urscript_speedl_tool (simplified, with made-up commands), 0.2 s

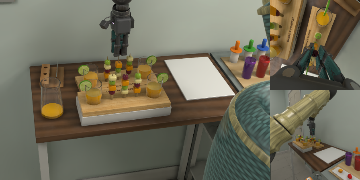R -4 797 1333, 1 100 0, -34 0 94, 17. Base. Camera 955, 4 59 80, 100 -7 0

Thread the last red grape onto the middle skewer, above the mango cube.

speedl(in_tool([0.001, 0.000, 0.076, 0.00, 0.00, 0.00]), a=5)
rq_move(235)
set_base([0.000, 0.000, 0.00])
